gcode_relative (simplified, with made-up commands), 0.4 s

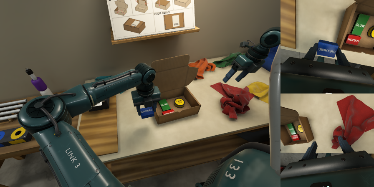R 486 -291 178, 13 21 -97, 6 -98 -21, 70. L 450 141 120, 0 0 -100, 2 -100 0, 59. Base. Camera 83 212 600, 71 -9 -70, -20 -98 -7

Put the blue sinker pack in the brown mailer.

T2 G91 G1 X17.4 Y-104.6 Z-0.2 A-0.2 B0.2 C1.3 S54.7
